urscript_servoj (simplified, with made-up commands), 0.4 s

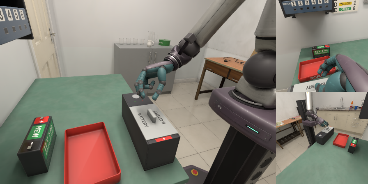R joints 14 14 -33 139 -78 -53 89, 413 -90 195, 36 58 -74, 89 -45 8, 22, tips 15 28 124, 24 65 125, 6 66 125, -10 40 66, -22 39 60. Torso joints 698. Base. Camera 591 269 410, -32 -83 -46, -94 33 6
servoj([0.2365, 0.2467, -0.5702, 2.4274, -1.3555, -0.9289, 1.5584])
rq_move(196)
set_thumb([0.015, 0.028, 0.124])
set_index([0.024, 0.065, 0.125])
set_middle([0.006, 0.066, 0.125])
set_ring([-0.010, 0.040, 0.066])
set_little([-0.022, 0.039, 0.060])
set_torso([0.698])
set_base([0.000, 0.000, 0.0000])

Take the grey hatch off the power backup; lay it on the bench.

servoj([0.2688, 0.4387, -0.5722, 2.1909, -1.7403, -1.2030, 1.6136])
set_little([-0.021, 0.039, 0.059])
